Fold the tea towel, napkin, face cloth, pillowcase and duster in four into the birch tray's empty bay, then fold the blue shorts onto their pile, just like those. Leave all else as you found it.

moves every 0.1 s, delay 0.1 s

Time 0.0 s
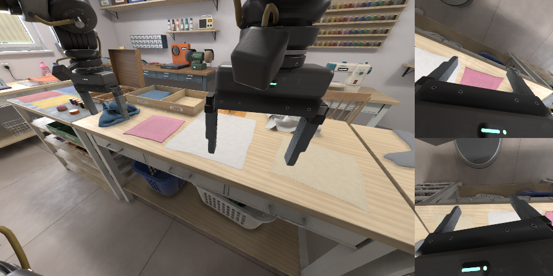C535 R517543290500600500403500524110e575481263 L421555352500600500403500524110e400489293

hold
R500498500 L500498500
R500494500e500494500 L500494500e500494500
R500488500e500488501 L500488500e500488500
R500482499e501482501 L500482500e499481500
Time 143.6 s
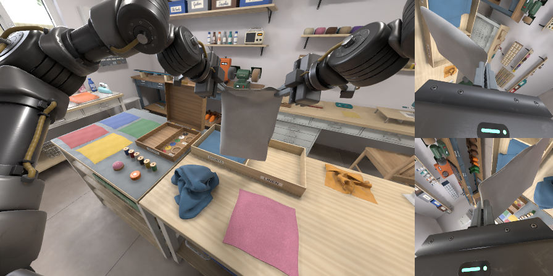C535 R558539359483553583485582445003e623516271 L516539370556553564514418556003e422515328

B500500441
B500500449
R498500500 L497501501 B500500457
L497502501 B500500468
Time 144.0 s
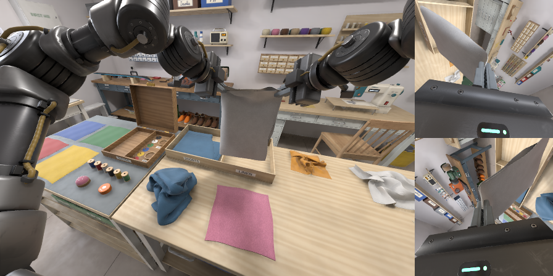C535 R558539359483553583485582445003e621516274 L516539370555553564514418556003e419515326

B500500478
R498501501 L497501501 B500500489
L496501501500499500500
hold
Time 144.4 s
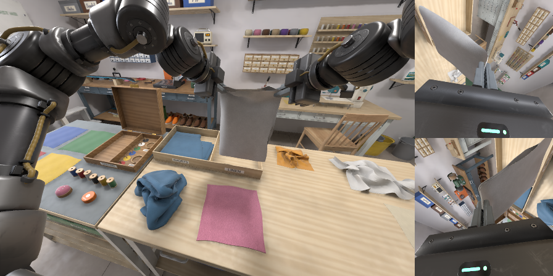C535 R557539359483553583485582445003e621516275 L516539370555553564514418556003e418515326

R499500500
hold
hold
R501500500 L501500500500500500500
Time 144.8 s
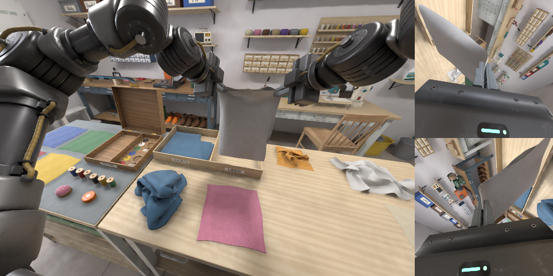C535 R557539359483553583485582445003e621516274 L516539370555553564513418556003e419515326

L500500500
hold
hold
hold
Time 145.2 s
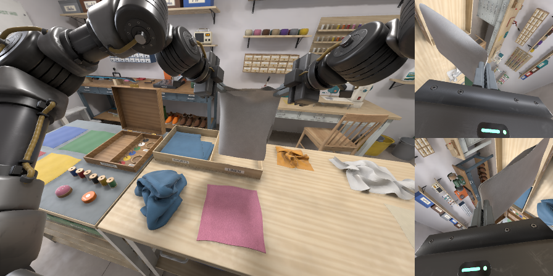C535 R557539360483553583485582445003e621516274 L516539370556553564513418556003e419515326

hold
hold
hold
hold
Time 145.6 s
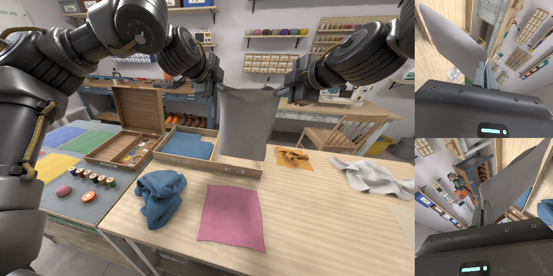C535 R557539360483553583485582445003e621516274 L516539370556553564513418556003e418515326

hold
hold
hold
R499507504498500500500 L498508505499500501500
R497513509497500501500 L497514510497500502500
